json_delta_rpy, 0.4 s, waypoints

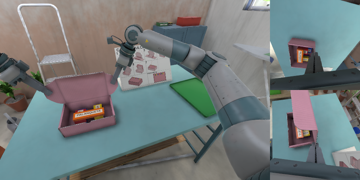R 661 -106 975, 15 41 -90, 92 -38 -2, 2. L 676 200 977, 11 -42 -90, 96 28 -1, 2. Base. Head -21 37. Camera 135 -31 1314, 74 -28 -61, -35 -94 0

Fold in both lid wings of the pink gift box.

{"right": {"position": {"x": -6.4, "y": 17.2, "z": 4.0}, "rotation": {"roll": -0.7, "pitch": 0.1, "yaw": -33.7}, "grip": 0.00}, "left": {"position": {"x": -9.3, "y": -14.2, "z": 3.9}, "rotation": {"roll": 0.8, "pitch": 0.1, "yaw": 34.2}, "grip": 0.00}}
